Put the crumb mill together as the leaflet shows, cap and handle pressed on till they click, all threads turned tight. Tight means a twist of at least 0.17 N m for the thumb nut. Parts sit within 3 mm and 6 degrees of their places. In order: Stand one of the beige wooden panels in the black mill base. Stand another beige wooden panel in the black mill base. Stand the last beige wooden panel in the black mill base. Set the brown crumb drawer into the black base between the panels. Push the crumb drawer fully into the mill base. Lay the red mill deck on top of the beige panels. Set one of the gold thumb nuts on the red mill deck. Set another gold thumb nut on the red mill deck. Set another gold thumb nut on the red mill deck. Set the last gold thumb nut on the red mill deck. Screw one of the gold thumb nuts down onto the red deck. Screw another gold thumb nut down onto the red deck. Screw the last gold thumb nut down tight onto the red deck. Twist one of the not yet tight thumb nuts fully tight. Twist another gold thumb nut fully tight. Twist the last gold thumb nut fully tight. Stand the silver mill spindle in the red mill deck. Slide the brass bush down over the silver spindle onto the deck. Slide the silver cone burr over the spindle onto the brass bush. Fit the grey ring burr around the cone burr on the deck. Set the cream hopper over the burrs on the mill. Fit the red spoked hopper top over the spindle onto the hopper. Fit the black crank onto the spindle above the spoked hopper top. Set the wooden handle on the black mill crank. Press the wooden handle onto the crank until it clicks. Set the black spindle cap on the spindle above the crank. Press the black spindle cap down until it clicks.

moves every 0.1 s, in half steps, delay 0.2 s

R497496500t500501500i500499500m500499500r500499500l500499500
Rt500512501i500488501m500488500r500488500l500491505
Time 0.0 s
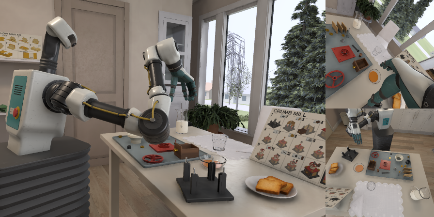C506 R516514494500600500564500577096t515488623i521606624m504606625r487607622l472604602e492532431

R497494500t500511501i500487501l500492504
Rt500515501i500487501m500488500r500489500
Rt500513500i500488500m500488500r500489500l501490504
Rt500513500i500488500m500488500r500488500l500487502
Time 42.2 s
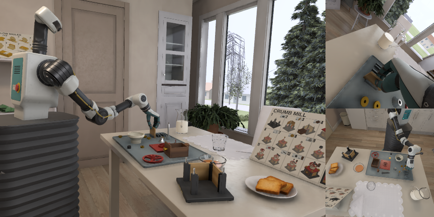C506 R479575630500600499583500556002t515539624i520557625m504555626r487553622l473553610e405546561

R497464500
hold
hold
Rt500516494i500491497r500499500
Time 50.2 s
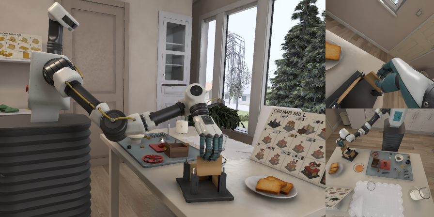C506 R541557434501600500535500406002t515539624i521557625m504554625r487551621l473553610e455537453

R497536500
R497548500
R496550502
R496540502
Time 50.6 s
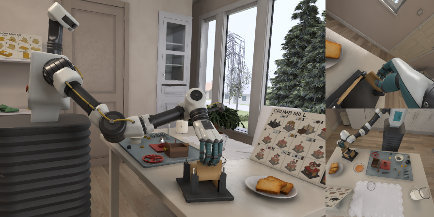C506 R541563433501600500535500406002t515539624i521557625m504554625r487551621l473553610e454539453

R497528500t497515494m500495497r501496498
R497520500
R497516500
R497508500
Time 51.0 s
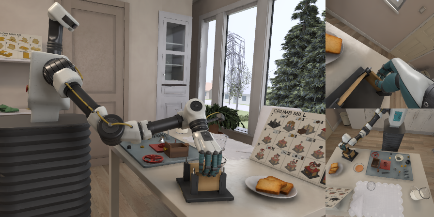C506 R541571433501600500535500406002t515539624i521557625m504554625r487551621l473553610e452541453

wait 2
Rt498508498i500496499m500498499r500498499
R497494500t499500500i500499500m500499500r500499500
Rt500498500i500502500m500502500r500502500l500502500
R497492500t500496500i500504500m500504500r500504500l500505500
R497480500t500490499i500511500m500508499r499518501l499514500
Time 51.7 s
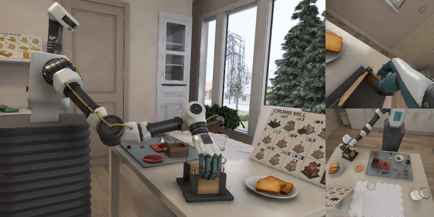C506 R541573434501600500535500406004t515537625i521558625m504554625r487551621l473553610e452542454

R497466500t500490499i500511500m500511500r500514500l500514500
R497460500t500493500i500505500r500511500l499510500
R496464502l500505500
R497476500
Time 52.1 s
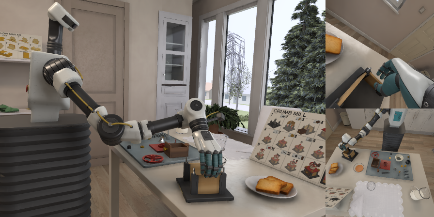C506 R541569433501600500535500406023t515528624i521568625m504564625r487565622l472566610e452541453

R497490500
hold
hold
hold
Rt500496501i501506502m500502501r501499500
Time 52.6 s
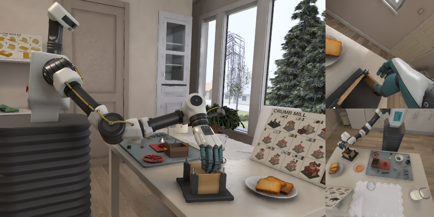C506 R541566433501600500535500406025t515526624i521567625m504567625r487567622l472569610e453540453

Rt500485502i501519503m501512502r501488493l502495498
Rt500471501i502527501m501526502r502477476l505479488
Rt501467498i502532497m502529501r502474456l507469469
Rt501475496m502528498r502487457l505477458
Rr501496470l502490465
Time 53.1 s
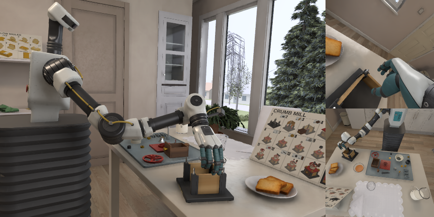C506 R541566434501600500535500406065t514506627i522589628m504584627r488549606l476555603e453540453

Rr500501487l500499482
hold
Rr500500498l501500498
Rl501500498
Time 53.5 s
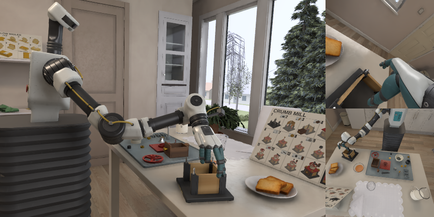C506 R541566434501600500535500406096t515488623i523605624m506606625r490540568l479538563e453540453

Rr500500499
Rl500500499
hold
Rl500501499
hold
R496492502
R495470507500494500500
R492448514500488500500
R489456526500478500500
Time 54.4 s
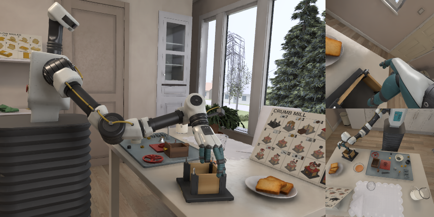C506 R541565434501600500536500407096t515488623i523605624m506606625r490540566l479539560e453540453

R485480539500468500500
R483496545500462500500
R483498545500460500500
R483500545500460500500
